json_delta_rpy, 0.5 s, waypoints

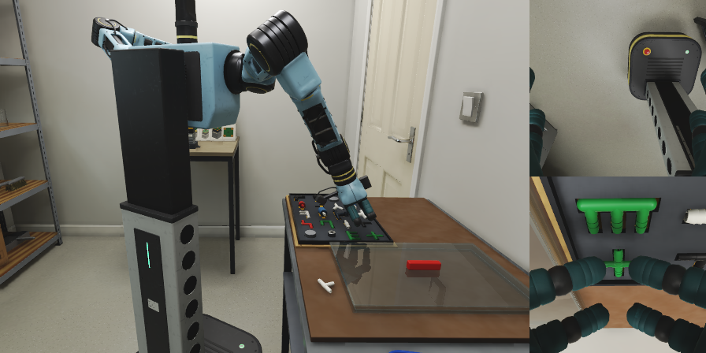R 87 -554 59, 22 -38 -90, 87 49 0, 13, tips 19 -14 109, 19 14 109, -19 14 109, -19 -14 109. L 367 299 294, 0 0 -100, 0 -100 0, 112, tips 19 66 131, 19 -66 131, -19 -66 131, -19 66 131. Base. Camera -752 -724 430, 83 47 -29, 50 -87 1

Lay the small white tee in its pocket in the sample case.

{"right": {"position": {"x": 17.1, "y": -30.5, "z": 28.4}, "rotation": {"roll": 14.3, "pitch": 8.6, "yaw": 1.1}, "thumb": {"thumb_x": 0.0, "thumb_y": 0.0, "thumb_z": -0.5}, "index": {"index_x": 0.0, "index_y": 0.1, "index_z": -0.1}, "middle": {"middle_x": 0.0, "middle_y": -0.3, "middle_z": -0.3}, "ring": {"ring_x": 0.0, "ring_y": -1.1, "ring_z": 0.0}}, "left": {"position": {"x": 0.3, "y": -0.1, "z": -0.1}, "rotation": {"roll": 0.0, "pitch": 0.1, "yaw": 0.0}}}
